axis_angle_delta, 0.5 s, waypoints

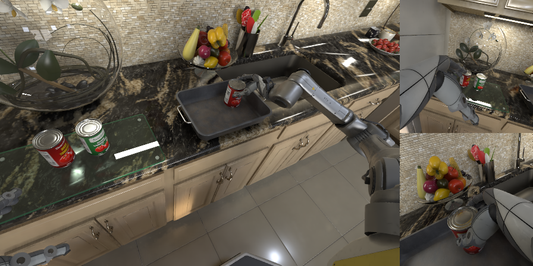R 444 -686 93, 79 1 -61, 7 -99 8, 68, tips 12 9 134, 25 93 136, 7 93 135, -11 89 132. L 672 37 258, -8 -75 -65, -95 26 -18, 104, tips 9 10 133, 25 -112 135, 6 -113 135, -11 -113 131. Camera 431 53 619, 12 -63 -77, -94 -31 11

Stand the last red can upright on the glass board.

right position: 0.5 0.7 5.5; rotation: 0.02 0.08 1.00 0.7; gripper: 5.3; thumb: 0.2 4.0 -0.8; index: -0.1 -2.4 -0.3; middle: 0.0 -1.5 -0.2; ring: 0.0 -0.6 0.0
left position: 0.0 0.0 0.0; rotation: -0.75 -0.66 -0.08 0.1
